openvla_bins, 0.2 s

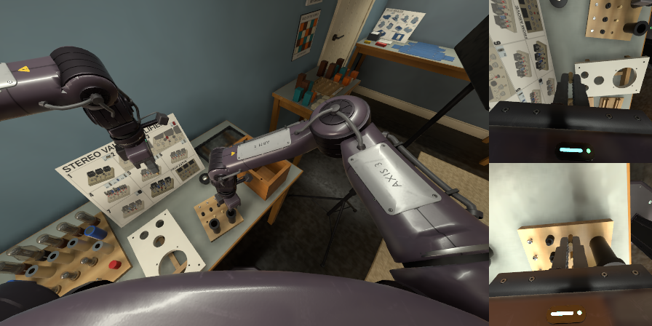R -62 173 673, 0 62 79, 55 66 -51, 7. L -282 15 507, 0 62 79, 55 66 -52, 7. Base. Head 0 52. Camera 1508, 0 -61 -79

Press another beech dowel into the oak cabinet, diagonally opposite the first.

128 113 109 128 128 128 1 128 128 128 128 128 128 0 128 128 128 128 128
